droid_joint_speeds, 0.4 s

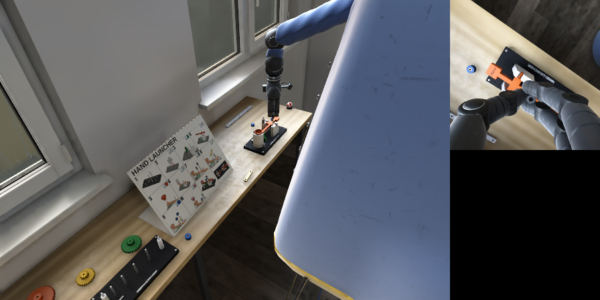R joints 74 76 -101 95 -64 -9 -12, 614 -677 910, 3 -4 -100, -50 86 -5, 0, tips 0 -8 175, 15 5 176, -15 5 177. Torso joints 911. Base. Camera 8 454 1701, 50 -61 -62, -81 -58 -8

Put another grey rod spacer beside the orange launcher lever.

[-0.04, -0.02, -0.01, -0.03, 0.04, 0.00, -0.01, 1.00, 0.000, 0.000, 0.000, 0.000, 0.000, 0.000, 0.000, 0.000, 0.000, 0.000, 0.000, 0.000, 0.000]
